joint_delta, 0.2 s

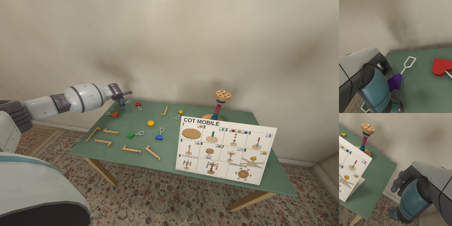R joints 73 84 -28 120 86 -70 12, 618 -409 362, 0 0 -100, 92 39 0, 38, tips 21 29 153, 34 87 154, 9 87 154. L joints 57 76 -42 84 38 -63 79, 673 770 38, 2 3 -100, -50 -87 -4, 18, tips 24 -31 133, 26 -85 135, 8 -54 82. Torso joints 408. Base. Head 30 42. Camera 218 42 646, 64 37 -67, 50 -87 0

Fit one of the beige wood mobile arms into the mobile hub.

R500499500500499499500500t500500500m501500500 L473548497528579611368485t500497499i501505499m501500497 B500500500
